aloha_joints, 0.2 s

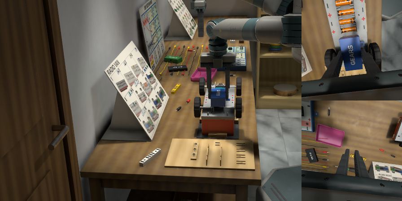R joints 118 60 -98 119 110 -98 80, 488 -324 268, 0 0 -100, 35 94 0, 16. L joints 105 40 -104 110 99 -82 137, 571 192 143, 0 0 -100, -94 35 0, 53. Torso joints 607. Base. Camera 1076 1739 760, -14 -92 -36, -98 18 -6
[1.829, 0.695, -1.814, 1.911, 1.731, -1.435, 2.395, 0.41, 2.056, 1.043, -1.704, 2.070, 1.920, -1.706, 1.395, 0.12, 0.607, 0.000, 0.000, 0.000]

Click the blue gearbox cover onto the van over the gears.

[1.822, 0.691, -1.816, 1.911, 1.725, -1.430, 2.398, 0.34, 2.056, 1.043, -1.704, 2.070, 1.920, -1.706, 1.395, 0.12, 0.607, 0.000, 0.000, 0.000]
